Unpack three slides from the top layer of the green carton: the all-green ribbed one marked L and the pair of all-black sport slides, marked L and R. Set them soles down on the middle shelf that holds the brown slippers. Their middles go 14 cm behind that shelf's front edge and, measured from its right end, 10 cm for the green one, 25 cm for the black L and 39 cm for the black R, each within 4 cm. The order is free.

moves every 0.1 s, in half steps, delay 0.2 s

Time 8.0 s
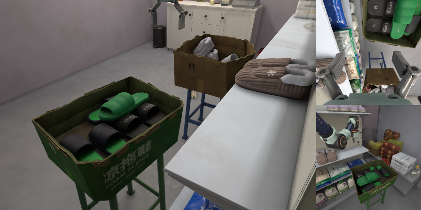C531 R507544447500600500417500556096e496510519

hold
B502498503
B507493511
B515485522
B523478534
B531472545
B537467553
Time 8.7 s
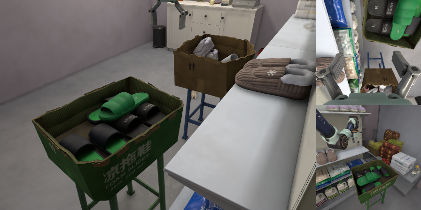C531 R507544447500600500415500552096e494510518

B542462560
B546458567
B549456571
B552454575
B552454574
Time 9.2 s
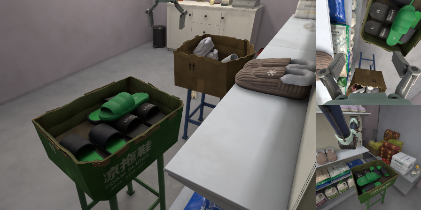C531 R506544445500600500405500533096e479510513

B552454575
B549457569
B545460565
B541464559
B535468552
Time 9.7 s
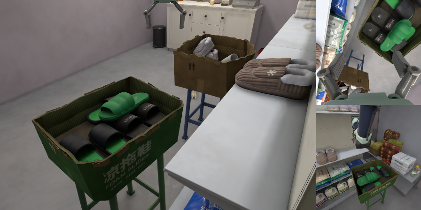C531 R505544443500600500400500509096e461510501

B528474541
B520481530
B513488520
B506494509
hold
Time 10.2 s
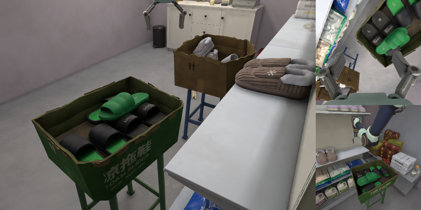C531 R504544441500600500400500490096e451510491

hold
hold
hold
hold
R495520503500482500500
R491542506500464498500
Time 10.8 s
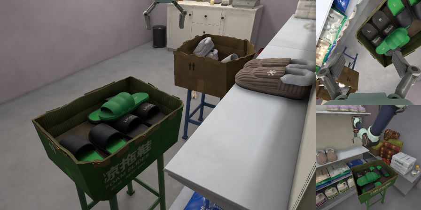C531 R505544441500600500401500490096e450510490

R484558509498450498500
R480560508498444498500
R477564512498440498500
R475564511499440496500
R472564515499438496500
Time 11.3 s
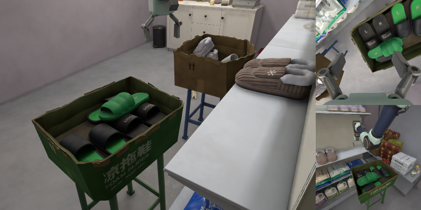C531 R502555443501600500410501457096e446514493

R471560514498440498500
R468560518498438498500
R465556519498440498500
R461556521498438498500
R459554522498438498500
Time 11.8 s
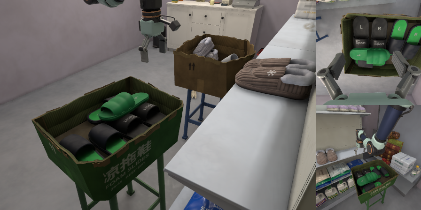C531 R494571446504600501446503416096e437520499

R454552523499438496500
R452550523499440496500
R448548526498440498500
R443544529498440498500
R438544532498438498500
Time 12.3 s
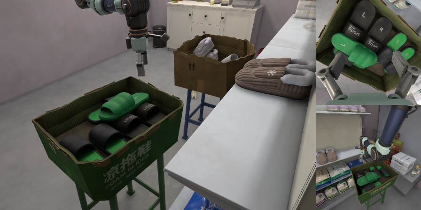C531 R483586452506600503500503400096e428524507

R436540532498440498500
R432538535498440498500
R425534538498442498500
R430528535498448498500
R441522531500456500500
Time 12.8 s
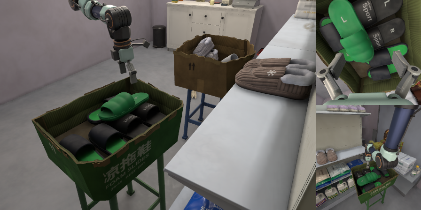C531 R468596460506600505548501412096e416528518

R463512519500472500500
R489504506
hold
hold
R506516511502500492500
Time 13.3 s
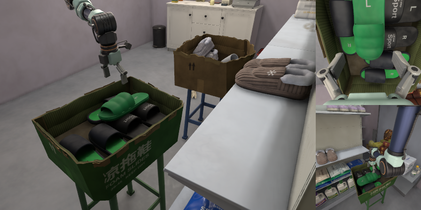C531 R454601467506600507577500436096e410528526

R509534524504500480500
R511550535506500473500
R515560536504498470500
R517572528503498474500
R513576517504500482500
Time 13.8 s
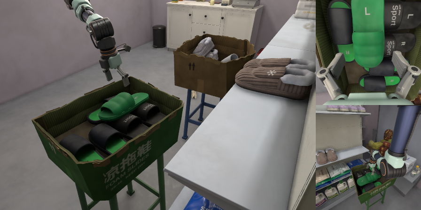C531 R455606470515599509577494436096e409528528

R511568504
R509556498
R507540495498500500500
R503526496
R500514500
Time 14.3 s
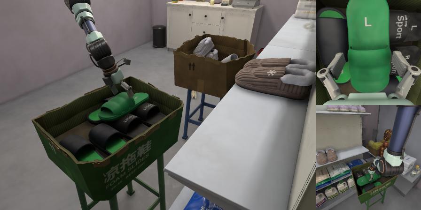C531 R459626475530595512576484437096e411528524

hold
hold
hold
R502500500500500500490
R502500500500500500466
hold
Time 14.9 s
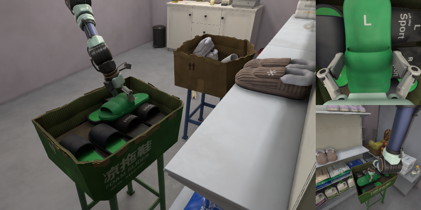C531 R459629474530595511576484437096e413528521

hold
hold
hold
hold
R503500496
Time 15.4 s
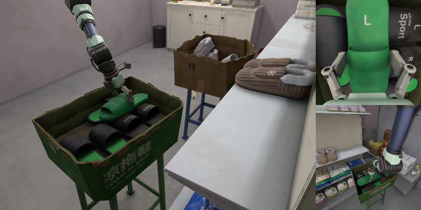C531 R459629475530595511576484437088e412528522

R503498495
R501492494
R501482494
R501470496
R498450500
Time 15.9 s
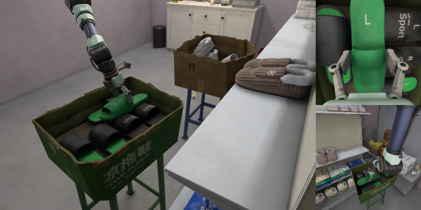C531 R459628474530595511576484437073e412528522

R498430498
R498414498500502498500
R498402498502508498500
R497408495504522501500
R496426491506540501500
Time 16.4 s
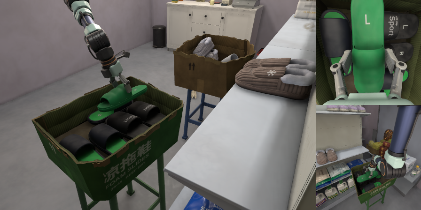C531 R459613473530595511575483436070e408528529

R496446491508552500500
R496460489508556500500
R494468489506558501500
R494470489506558501500
R494474491508558502500
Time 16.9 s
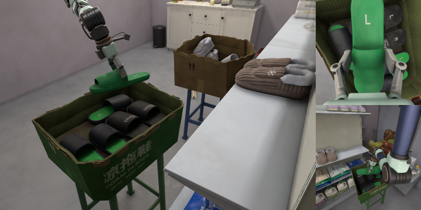C531 R458596472532594506552487416070e405527536

R494476489508558502500
R494478489506558501500
R494480491506558501500
R494480491506558499500
R494482489506556499500
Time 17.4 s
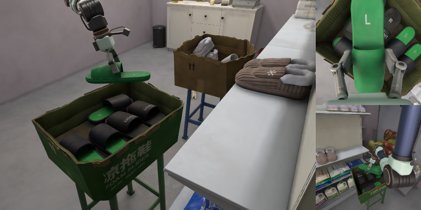C531 R456588469530595493497494400070e403527540

R492484490506552501500
R494486491506546501500
R495490495504534501500
hold
R500498500
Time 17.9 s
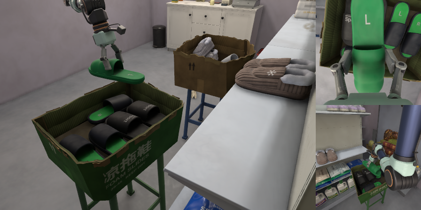C531 R454583466524596485449499414070e401526541

hold
hold
B502501500
B509504500
B520507500
B531511500
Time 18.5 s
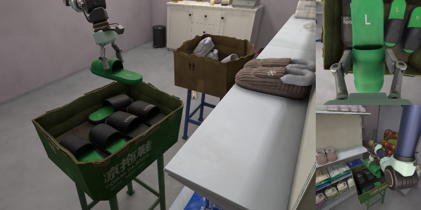C531 R454583466523596484444500417070e401526541

R501498496502500500500 B540514500
B549517500
B556520500
B560521500
R502500500 B563522500
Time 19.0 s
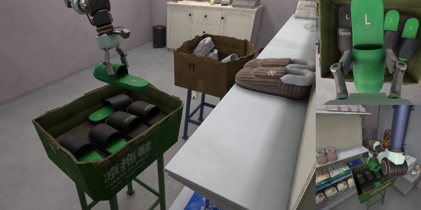C531 R462583449523596484444500417070e409526524

B565523500
B563522500
B561521500
B557520500
B553519500
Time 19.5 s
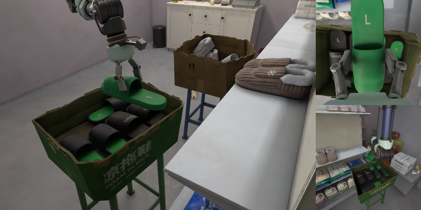C531 R476583421523596485444500417070e424526492

B545516500
B536512500
B525509500
B515505500
hold
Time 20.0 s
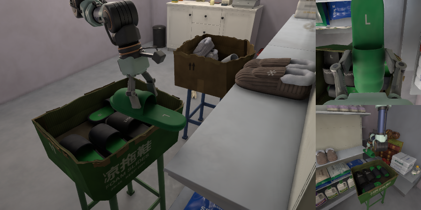C531 R488583394523596485444500417070e436526467

hold
hold
hold
hold
R528500481
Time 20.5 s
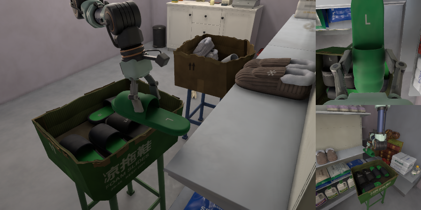C531 R490583389523596485444500417070e438526464

R557500461
R576498446
R581498445
R585498442
R583500442
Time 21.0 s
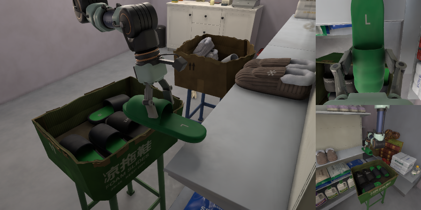C531 R503583381523596485444500417070e443528454

R583500442
R583500442
R585502442
R583506443
R576514448
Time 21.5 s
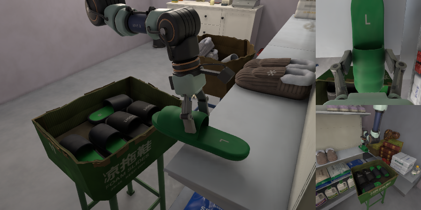C531 R525584365523596485444500417070e460526433

R566522454
R545534468
R526538481
R510534492
R505522497498500500526
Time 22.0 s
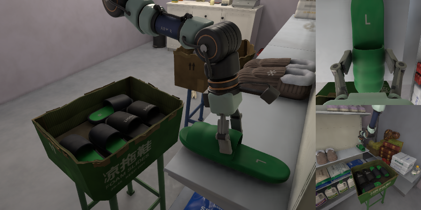C531 R542590354523596485444500417070e477517417

R500512500
hold
R498502500500500498500
hold
hold
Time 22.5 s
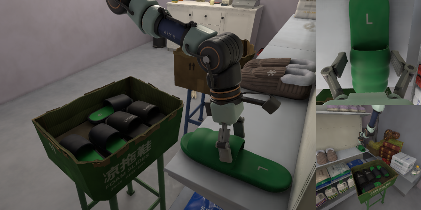C531 R543594353523596484444500417095e479515415

hold
hold
hold
hold
hold
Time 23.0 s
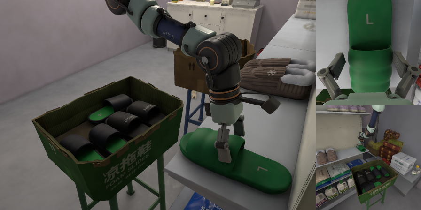C531 R543594353523596484444500417096e479515415

hold
R492478511
R479454522
R457446540
R442448555502500502500
R428462571
R423476578502502502500
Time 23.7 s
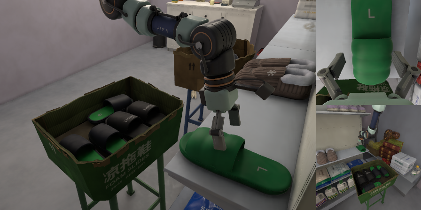C531 R539586357524596484444500417096e473520421

R417492585
R420502584504502503500
R421508588503502505500
R427512589
R432518594503502505500
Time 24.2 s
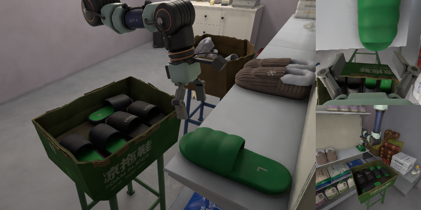C531 R519581378522596485443500418096e453528442

R438524595505502505500
R447528599505502505500
R454532603505502507500
R463536603505504507500
R469542604505504507500
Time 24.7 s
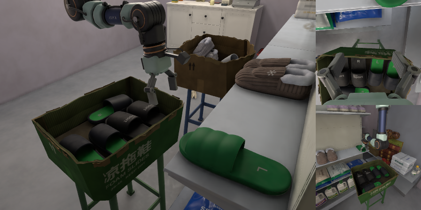C531 R503585400518597487442500419096e433526460

R475546601505504507500
R483548603507504507500
R485550605509504508500
R485548603509504506500
R483550603509504508500
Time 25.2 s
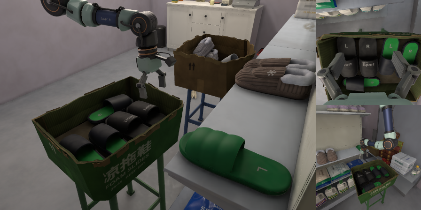C531 R494597430510599489438498421096e417522458

R483552603509504508500
R487552602509504508500
R485550601509504508500
R489544585509504508500
R490536567509504508500
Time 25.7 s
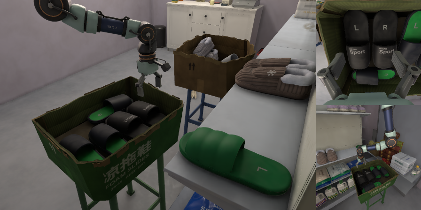C531 R490609454504600493436497423096e419523441

R496520540
hold
hold
hold
hold
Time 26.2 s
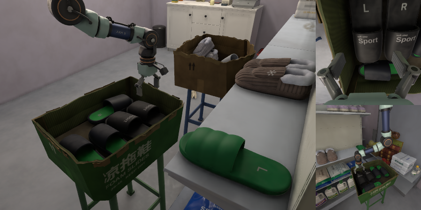C531 R487618471498600498434497425096e429526438

R502514500496500491500
R502532498489498483500
R501548496484498478500
R503558496482498476500
R500568498486498479500
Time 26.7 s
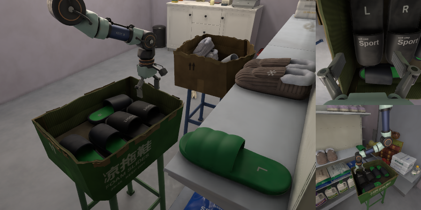C531 R487621471504600494434498425096e429526437

R500572500493498486500
R500566500497500493500
R500554500
R498538500
R498524500
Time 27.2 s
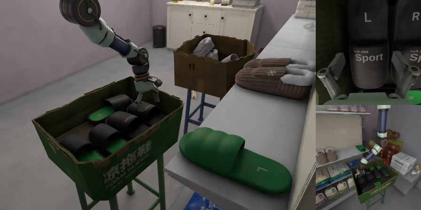C531 R488638470519597484435500424096e439528441

R498512502
R500504502
hold
hold
R500500500500500500490
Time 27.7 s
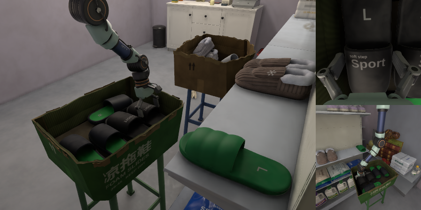C531 R488644470519597484435500424096e444528445

R500500500500500500490
R500500500500500500490
hold
R500502500500500500490
R500502500500500500490
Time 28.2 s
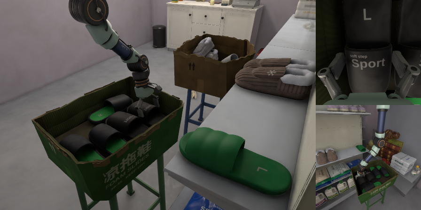C531 R488644470519597484435500424094e444528445

R500500500500500500490
R500494498500500500490
R500488498500500500490
R498476500500500500490
R498460500500500498490
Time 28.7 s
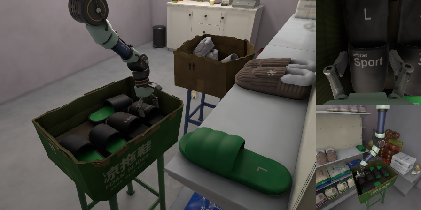C531 R488644470518597484435500424083e443528445

R500442500500500498490
R500424500500500500490
R500410502500500500490
R500398500500500500490
R502394500500500500490
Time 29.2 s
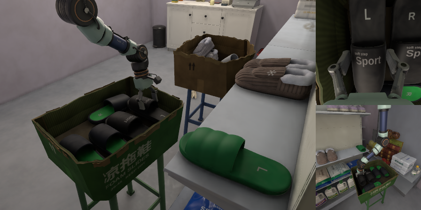C531 R487631470519597484435500424074e435527437

R503394495
R510406471498498500500
R517418444498496500490
R524432423498494500500
R526444411498494498500
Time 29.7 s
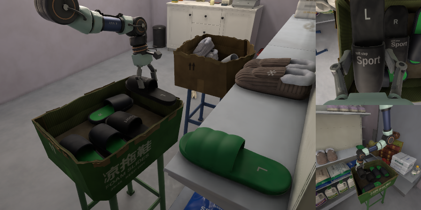C531 R487607469519597485435501424071e424523428

R527454406496494497500
R528460402496494497504
R530466402496494497500
R530468402496494499500
R528474412494494499500
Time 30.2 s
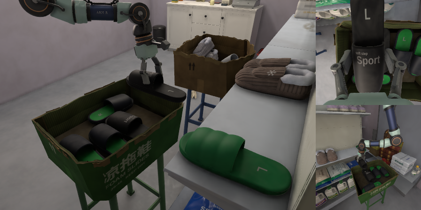C531 R494590446520597486440501420069e408519443

R523480427496496499500
R513488456498498500500
hold
hold
R500500500
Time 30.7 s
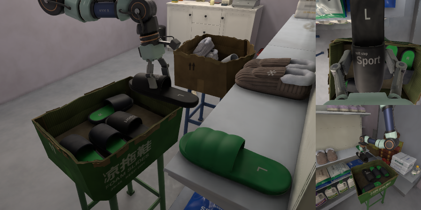C531 R500584426521597486444501417070e416522459

R505500495
R531500478
R564498458
R585496444
R592496439
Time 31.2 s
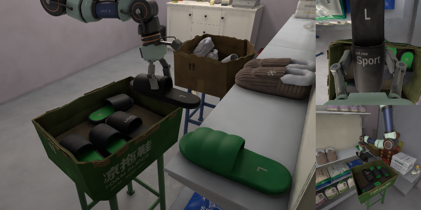C531 R503584424521597486444500417070e419523459

R595496436
R595496436
R597498434
R597500434
R595500436
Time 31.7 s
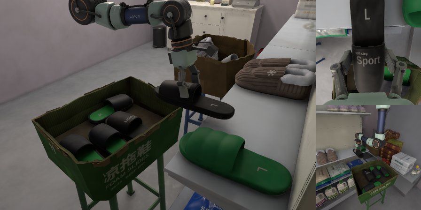C531 R524584410521597486444500417070e445528449

R592502439
R590508441
R583518443
R562532458
R540540475
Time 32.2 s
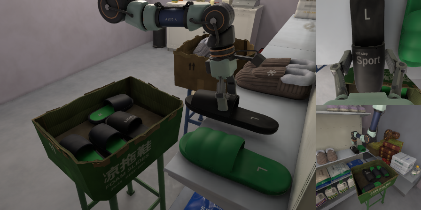C531 R552585391521597486444500417070e472523435

R518538489
R507528497498500500526
R500516500
hold
hold
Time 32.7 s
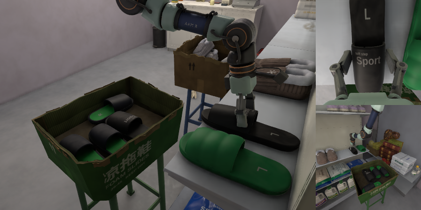C531 R562594384521597485444500417074e485517428

hold
hold
hold
hold
R491478506
R478454516
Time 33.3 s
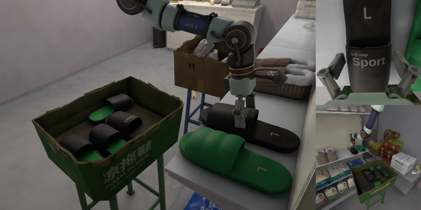C531 R561595384521597485444500417096e485517428

R457446530
R438448542502500500500
R419462555
R412478560
R408492563502502502500
